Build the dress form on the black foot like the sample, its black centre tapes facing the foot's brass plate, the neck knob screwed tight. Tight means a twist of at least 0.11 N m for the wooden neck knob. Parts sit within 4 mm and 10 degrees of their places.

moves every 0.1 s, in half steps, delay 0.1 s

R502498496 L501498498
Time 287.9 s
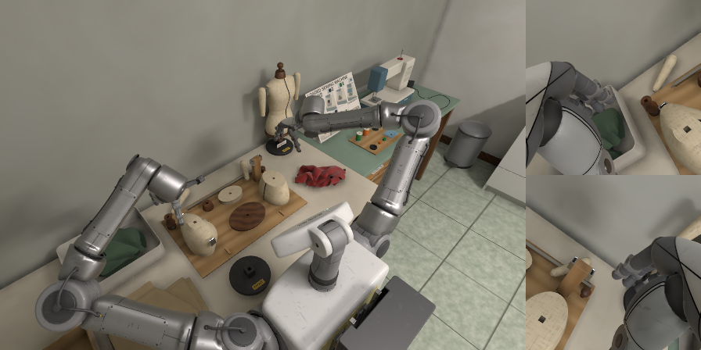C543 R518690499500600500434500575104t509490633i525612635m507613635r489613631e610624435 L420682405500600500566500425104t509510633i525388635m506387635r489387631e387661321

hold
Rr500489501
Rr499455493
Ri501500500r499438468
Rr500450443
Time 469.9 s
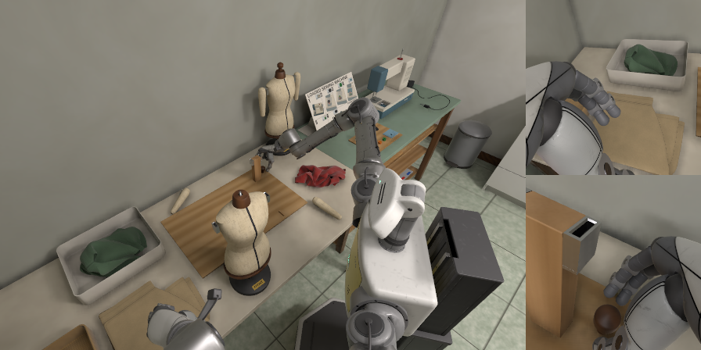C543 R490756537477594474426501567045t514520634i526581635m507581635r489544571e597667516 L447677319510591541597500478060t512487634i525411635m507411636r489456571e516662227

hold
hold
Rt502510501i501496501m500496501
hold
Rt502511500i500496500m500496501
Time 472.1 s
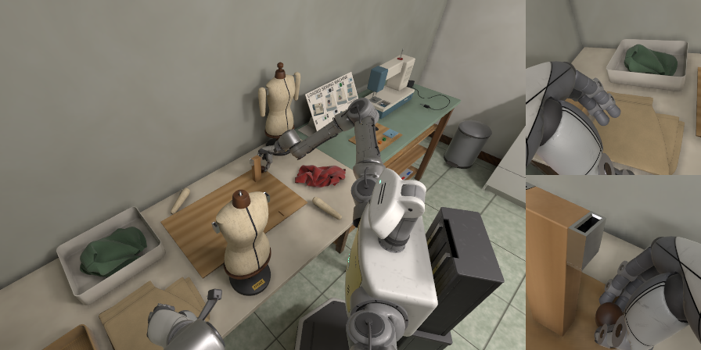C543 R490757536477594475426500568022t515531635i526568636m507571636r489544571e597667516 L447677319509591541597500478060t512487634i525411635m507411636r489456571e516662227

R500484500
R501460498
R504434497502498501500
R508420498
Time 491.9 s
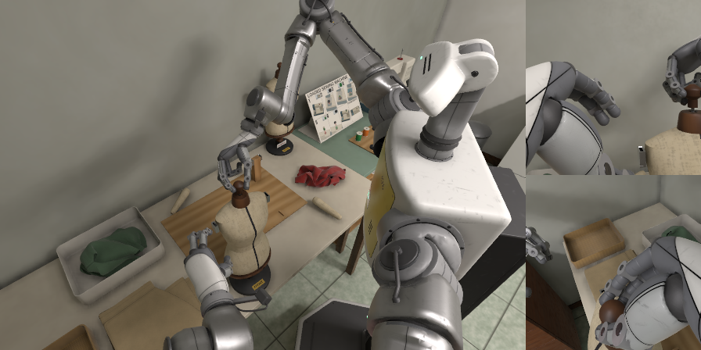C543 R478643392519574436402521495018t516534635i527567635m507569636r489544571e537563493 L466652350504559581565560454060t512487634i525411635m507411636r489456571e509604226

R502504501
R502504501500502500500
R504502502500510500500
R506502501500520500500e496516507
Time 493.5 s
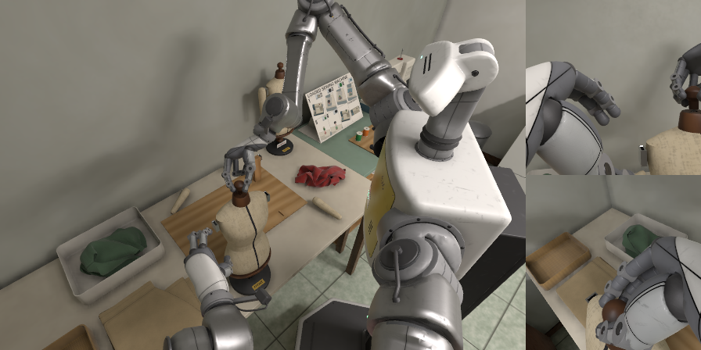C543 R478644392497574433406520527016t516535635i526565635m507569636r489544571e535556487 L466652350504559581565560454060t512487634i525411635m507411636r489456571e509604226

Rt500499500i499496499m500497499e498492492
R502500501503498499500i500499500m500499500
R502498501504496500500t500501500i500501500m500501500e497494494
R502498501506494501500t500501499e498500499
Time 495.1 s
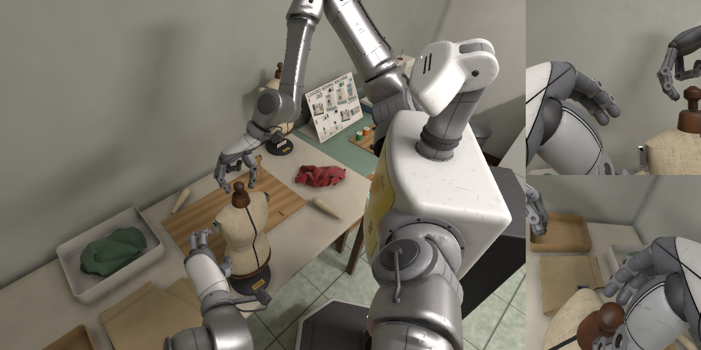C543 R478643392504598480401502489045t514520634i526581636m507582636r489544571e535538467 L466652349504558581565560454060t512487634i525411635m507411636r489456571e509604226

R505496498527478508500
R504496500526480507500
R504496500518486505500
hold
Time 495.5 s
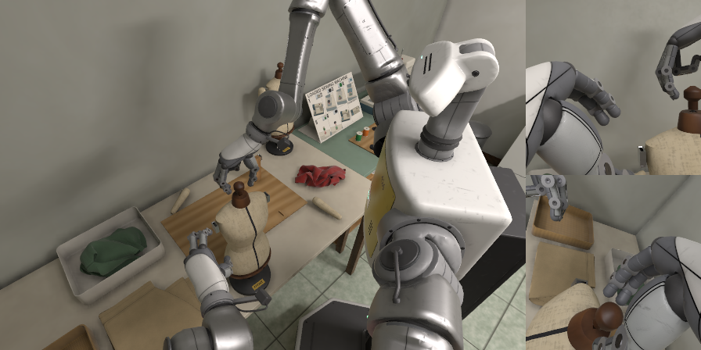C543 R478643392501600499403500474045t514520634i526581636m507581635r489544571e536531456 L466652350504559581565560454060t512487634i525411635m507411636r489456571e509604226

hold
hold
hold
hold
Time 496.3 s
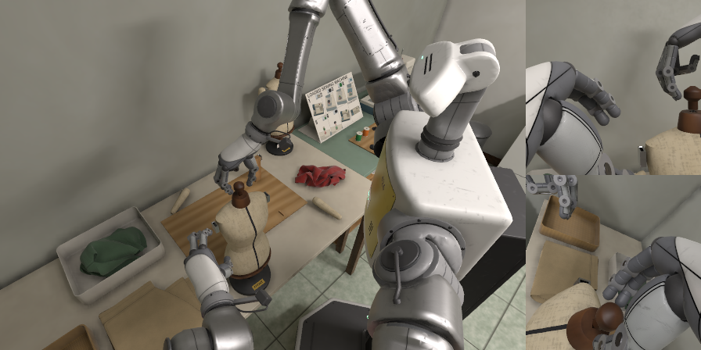C543 R478643392500600500407501464039t514523634i525578636m507579635r489544571e536531456 L466652349504558581565560454060t512487634i525411635m507411636r489456571e509604226

R502498505497390501500t500505499i500497499m500497499
R503498506500384500500t500498500i501501500m500500501r500500501
R504498502500384500500e459536507
R504498497498384499500m500501500e441556511
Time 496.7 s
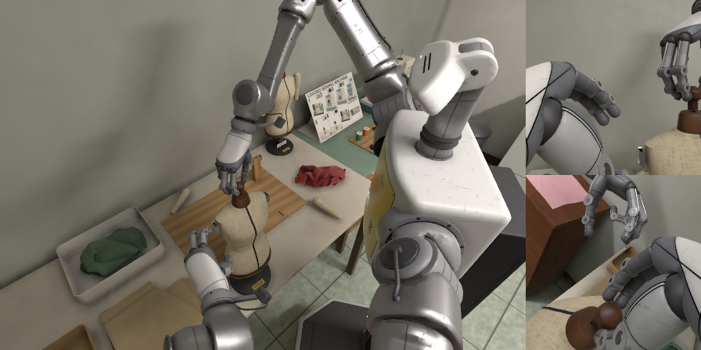C543 R477643393500600501458500409033t515527634i526576635m507576635r489543571e534538466 L466652350504559581565560454060t512487634i525411635m507411636r489456571e509604226

R503500499498384499500e426582519
R502500505499384497500e419584501
R501502507501386498500
R503500504501386498500
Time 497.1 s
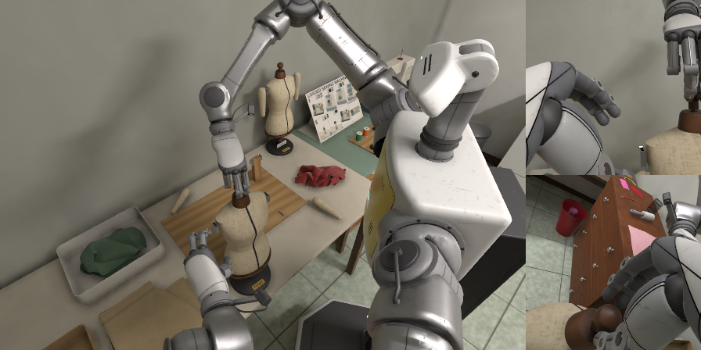C543 R477643392500600500537500407035t514525634i526577635m507577635r489544571e522551468 L466652349504559581565560454060t512487634i525411635m507411636r489456571e510604225

R505498498501384498500
R505498498501384498500e439528416
R505498498503384499500
R504498500503386499500
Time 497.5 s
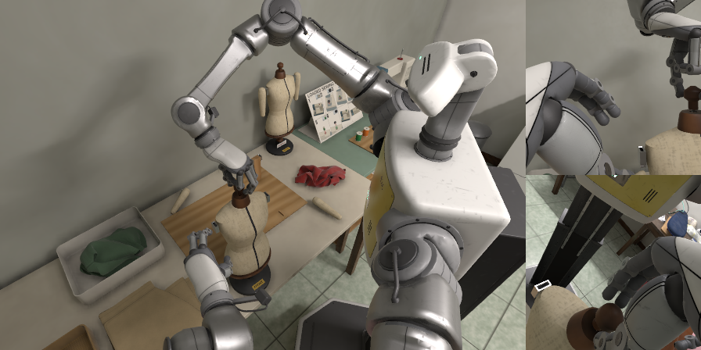C543 R477643392500600499593500463035t514525634i526577635m507577635r489544571e509558456 L466652349504559581565560454060t512487634i525411635m507411636r489456571e510604225

R504498502503384499500e470508417
R504498502502384501500e483494418
R504498500502384501500e497480423
R504498500502384501500
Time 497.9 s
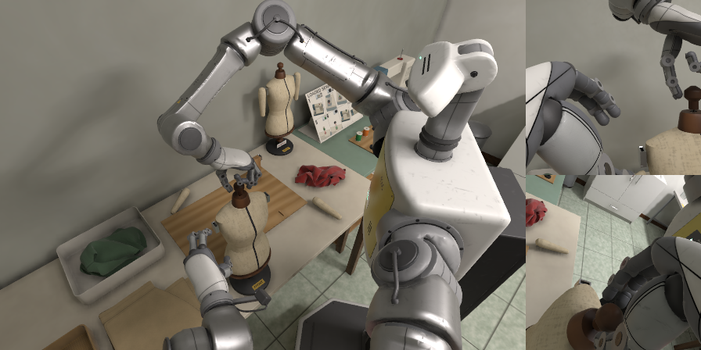C543 R477643392500600499591501543035t514525634i526577635m507577635r489544571e503559441 L466652350504559581565560454060t512487634i525411635m507411636r489456571e509604226

R504496500503384499500e509474455
R504498500502384501500
R504498500502384501500
R504498502502386501500e525468505
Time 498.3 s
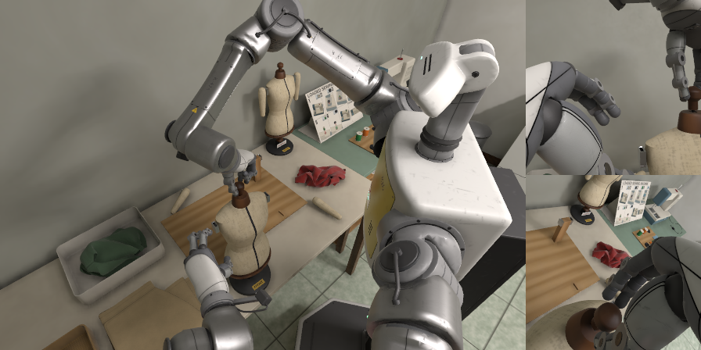C543 R478643392500600500531500595035t514525634i526577635m507577635r489544571e505553432 L466652349504558581565560454060t512487634i525411635m507411636r489456571e509604226

R504496502502384501500
R504496500499384502500e521484548
R504496500499386502500
R504498502499386502500
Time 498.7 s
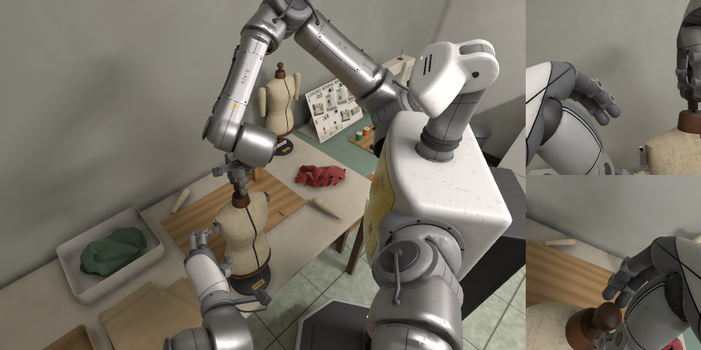C543 R478643392500600500452500588035t514525634i526577635m507577635r489544571e511547438 L466652349504558581565560454060t512487634i525411635m507411636r489456571e509604226

R504498502500386500500e533502593
R504498502499392502500
R504498502499430502500
R504498502499472502500
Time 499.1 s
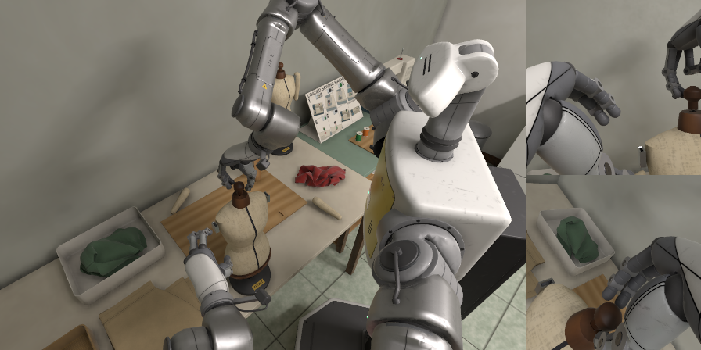C543 R477643392500600500405500530035t514525634i526577635m507577635r489544571e517547456 L466652350504559581565560454060t512487634i525411635m507411636r489456571e509604226

hold
hold
hold
R505498503t501507501i499496501m500495501
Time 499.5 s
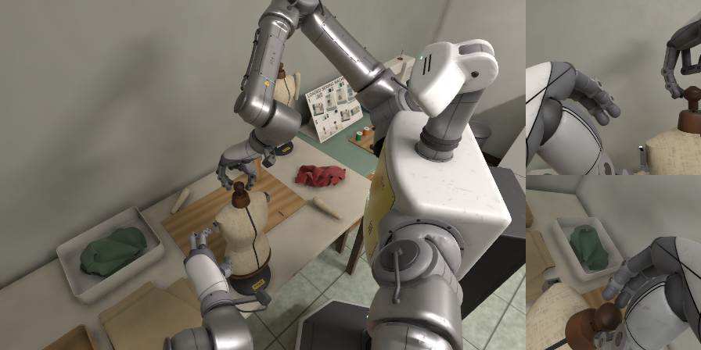C543 R477643392500600500403500525035t514525634i526577635m507577635r489544571e518548460 L466652349504558581565560454060t512487634i525411635m507411636r489456571e510604226

Rt501509501
Rt501508500i499495500m499494500
Rt501506499i500496499
Rt501507499i500494499m499495499
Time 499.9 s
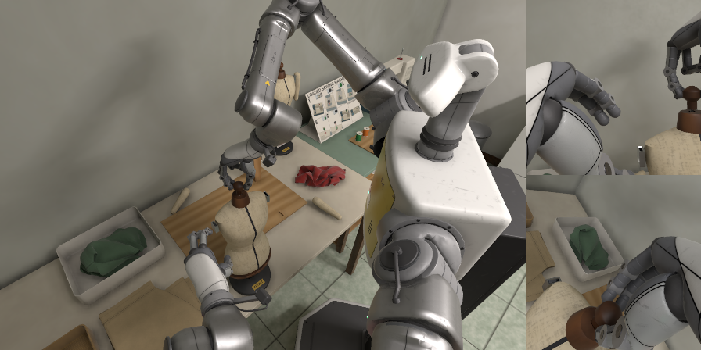C543 R478643392500600500403500525024t515532635i525573636m506572636r489544571e518548460 L466652350504559581565560454060t512487634i525411635m507411636r489456571e509604226

Rt502509498i499492498m500493498
Rt502510498i499492498m500492497
Ri498491498m501492497
hold
hold
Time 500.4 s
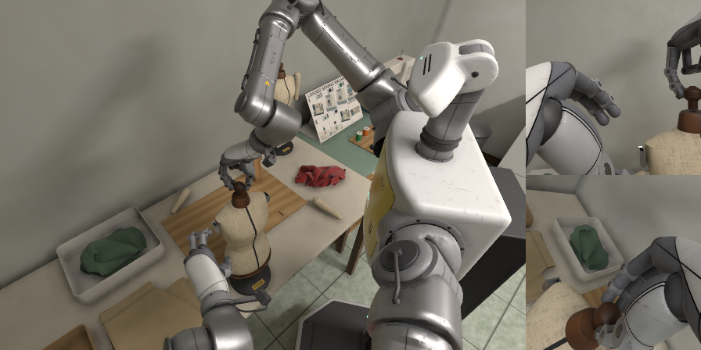C543 R477643392500600500403500525022t515531635i525570636m507569635r489544571e518548460 L466652349504559581565560454060t512487634i525411635m507411636r489456571e509604226

hold
R502500501500542500500e482492454
R502500501500584500500
R503500499500606500500
R503500499500610500500e465506410
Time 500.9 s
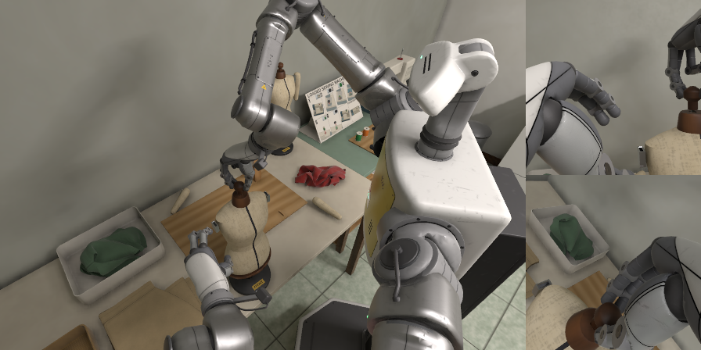C543 R477643393500600499414500550022t515531635i525569636m507569635r489544571e515547452 L466652350504559581565560454060t512487634i525411635m507411636r489456571e509604226

R504500502502610501500
R503500504502610501500
R504500505501608498500
R504500505501608498500e472532468
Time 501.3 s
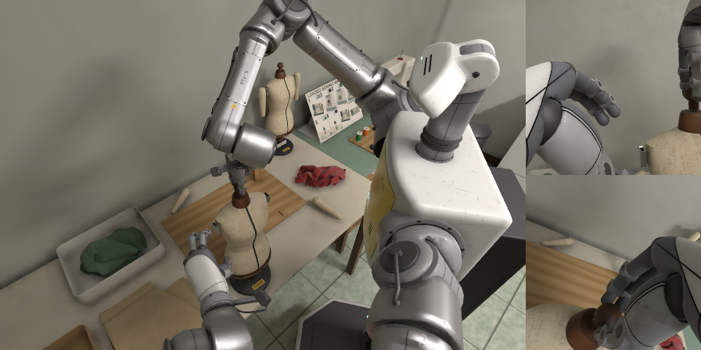C543 R477643392499600500473500596022t515531635i525569636m507569635r489544571e509549437 L466652349504559581565560454060t512487634i525411635m507411636r489456571e509604226

R503500504500610500500
R502500501500610500500
R504500502500608500500e478534511
R503500504500608500500
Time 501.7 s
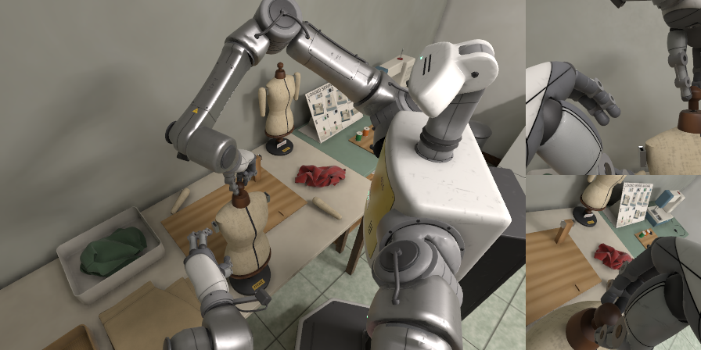C543 R477643392499600500548500588022t515531635i525569636m507569635r489544571e504555434 L466652349504559581565560454060t512487634i525411635m507411636r489456571e509604226

R504500505500608500500
R504500505498610499500e497522546
R503498504498610499500
R504498502498610499500
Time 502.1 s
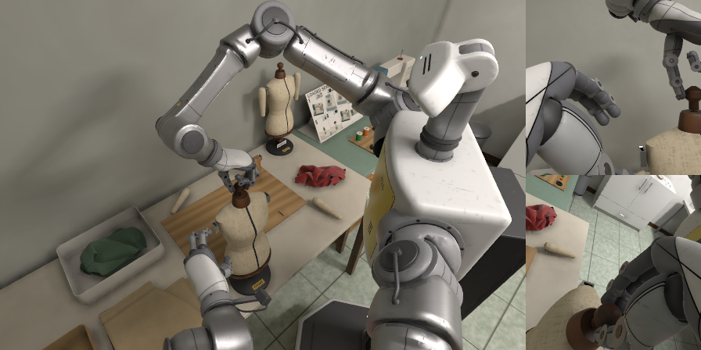C543 R478643392500600501595500530022t515531635i525569636m507569635r489544571e503559441 L466652349504559581565560454060t512487634i525411635m507411636r489456571e509604226

R504500502498610499500e522500572
R504500505497608501500
R504498505497608501500
R504498502497610501500
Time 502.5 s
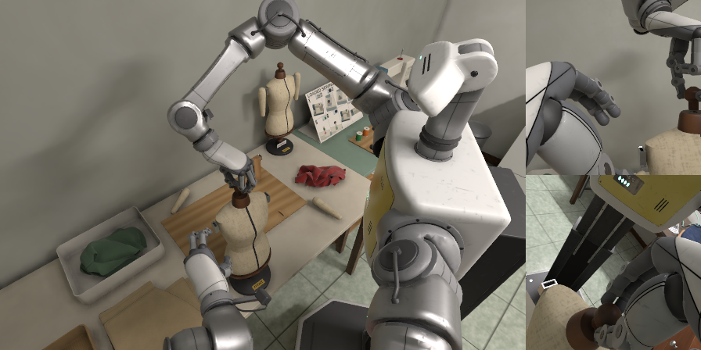C543 R477643392500600501590500456022t515530635i525569636m507569635r489544571e508558455 L466652350504559581565560454060t512487634i525411635m507411636r489456571e509604226

R504498502498610499500e557474566
R504498502497610501500
R504498502499610502500
R504498502499610502500
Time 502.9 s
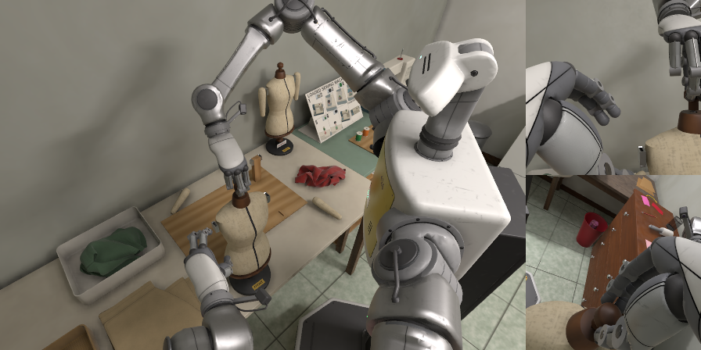C543 R477643392501600501534500406022t515530635i525569636m507569635r489544571e520553468 L466652350504559581565560454060t512487634i525411635m507411636r489456571e509604226

R504498502497608501500
R504498502497608501500
R504498502499610502500
R504498502501610503500
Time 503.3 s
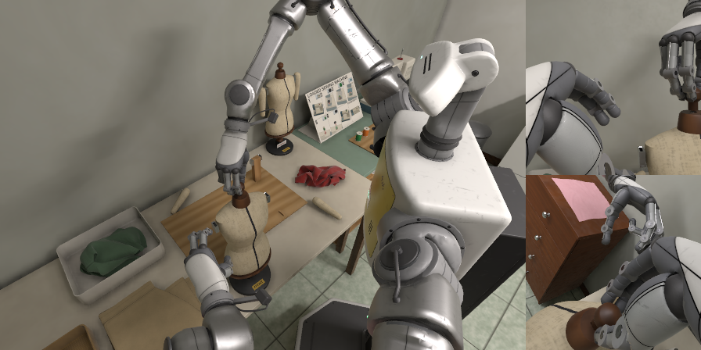C543 R477643392501600500459500409022t515530635i525569636m507569635r489544571e531543470 L466652350504559581565560454060t512487634i525411635m507411636r489456571e509604226

R504498500501610503500
R504498502502602501500
R504498505502566501500
R504498505503528504500
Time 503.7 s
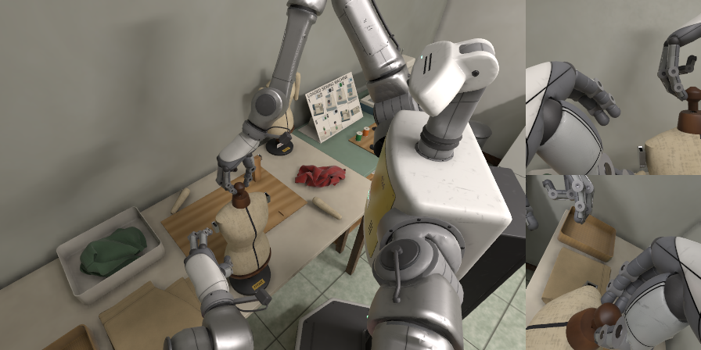C543 R477643392501600499408501462022t515530635i525569636m507569635r489544571e537528451 L466652350504558581565560454060t512487634i525411635m507411636r489456571e509604226

R503498506501506503500
hold
hold
hold
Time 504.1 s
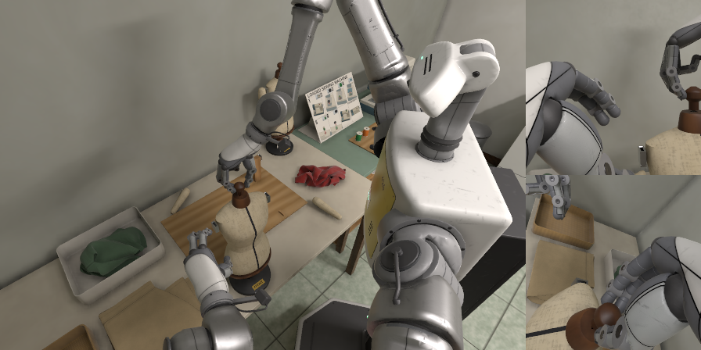C543 R477643392500600499404500473022t515530635i525569636m507569635r489544571e538526446 L466652350504559581565560454060t512487634i525411635m507411636r489456571e509604226

R504500497502494501500t501504499i500500499m499501500
R503500499500482500500t500502500i500500499
R502500501498446499500t500500501i500499500m500499500
R503500504498410499500t500499500i500499500m501499500
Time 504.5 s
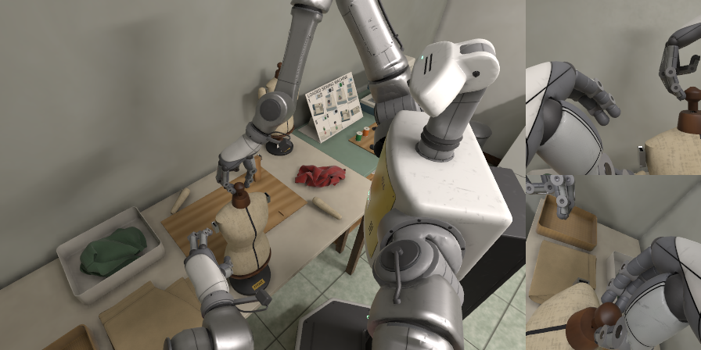C543 R478643392500600500405500468024t515530635i525571635m506570635r489544571e538527448 L466652349504558581565560454060t512487634i525411635m507411636r489456571e509604226

R502500508499390502500i500500501m501500500
R502500508499384502500t500500499i500501500m500501500
R503500504498384499500t500499500i500502500m500502500
R503498499499384497500t499494499i500506499m500506499e439578533
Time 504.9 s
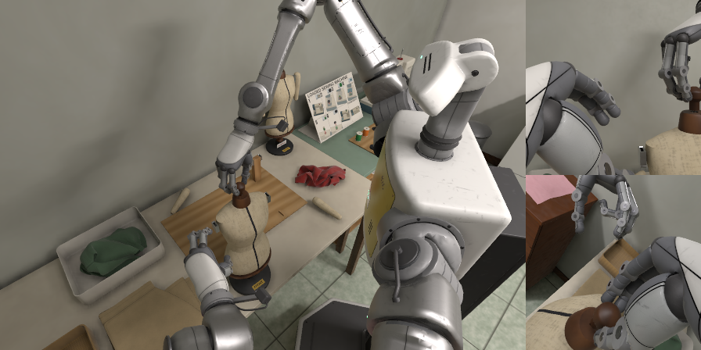C543 R477643392500600500449500414026t515528635i525571636m507570636r489544571e533540468 L466652350504559581565560454060t512487634i525411635m507411636r489456571e509604226

R503498499499386497500i500508499m500507499
R502500501498384499500t500497499i500505500m500504500
R504500502498384499500i501500500
R504498502501384498500t500501499e427538433
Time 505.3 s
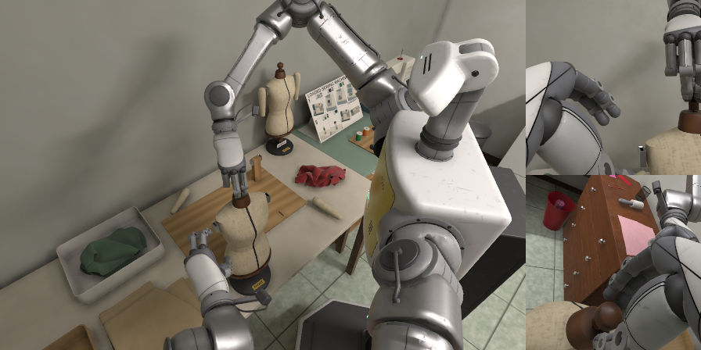C543 R477643392500600500527500404038t514523635i525579635m507577635r489544571e521553470 L466652349504559581565560454060t512487634i525411635m507411636r489456571e510604225

R504498500501384498500t500501500
R504498497501386498500
R505500498501386498500e449520410
R504500500503384499500
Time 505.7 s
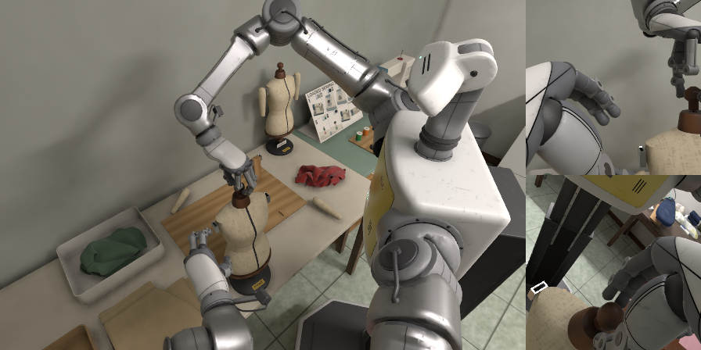C543 R477643392500600499589500454036t514524634i526577635m507577635r489544571e508560457 L466652350504559581565560454060t512487634i525411635m507411636r489456571e510604225

R504498500503384499500
R504498500502384501500e481498423
R504498500502384501500
R504498500502384501500
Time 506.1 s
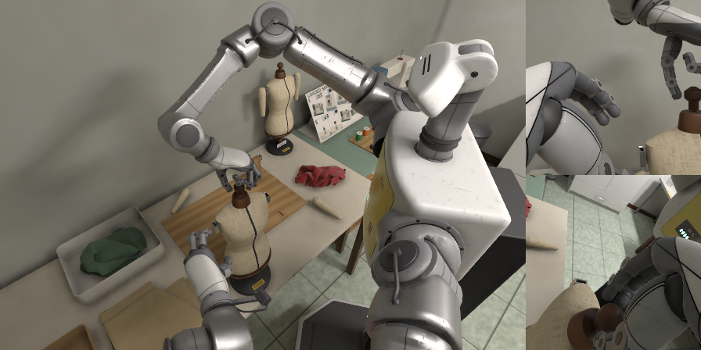C543 R477643392500600499594500533036t514524634i526577635m507577635r489544571e502560442 L466652349504559581565560454060t512487634i525411635m507411636r489456571e510604226

R504498500502384501500e506476455
R504498500502384501500
R506498501502384501500
R504498500502384501500
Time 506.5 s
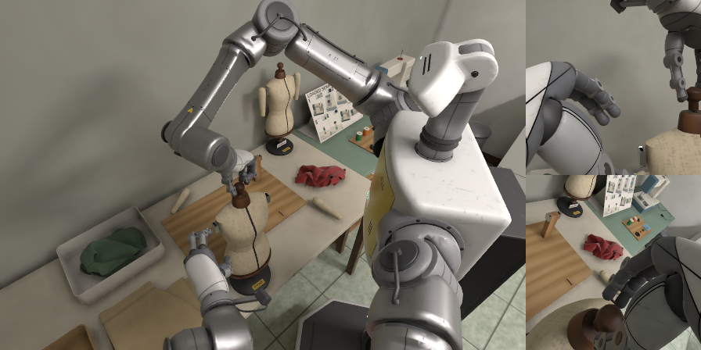C543 R477643392500600499541501591036t514524634i526577635m507577635r489544571e504555435 L466652349504558581565560454060t512487634i525411635m507411636r489456571e509604226

R504496502502384501500e526468519
R504496502501384503500
R505498503499386502500
R506498501500386500500e532490575
